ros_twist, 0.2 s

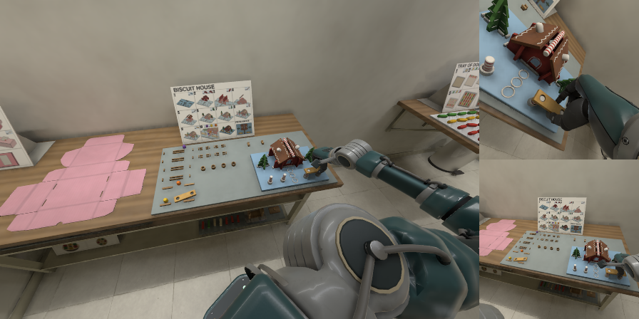R 193 -599 83, -9 -13 -99, 85 -52 -1, 12, tips 15 27 125, 15 64 126, 6 44 67, -10 42 60, -21 41 54. Base. Head -43 49. Camera 106 -59 631, 48 -45 -75, -68 -73 0

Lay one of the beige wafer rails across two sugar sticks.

twist: {linear: {x: 0.000, y: 0.004, z: -0.023}, angular: {x: 0.00, y: 0.00, z: 0.00}}
gripper: {position: 0.000}
thumb: {thumb_x: 0.000, thumb_y: 0.000, thumb_z: 0.000}
index: {index_x: 0.000, index_y: 0.000, index_z: 0.000}
middle: {middle_x: 0.000, middle_y: 0.000, middle_z: 0.000}
ring: {ring_x: 0.000, ring_y: 0.000, ring_z: 0.000}
little: {little_x: 0.000, little_y: 0.000, little_z: 0.000}
cmd_vel: {linear: {x: 0.000, y: 0.000}, angular: {z: 0.00}}
head: {pan: 0.00, tilt: 0.00}
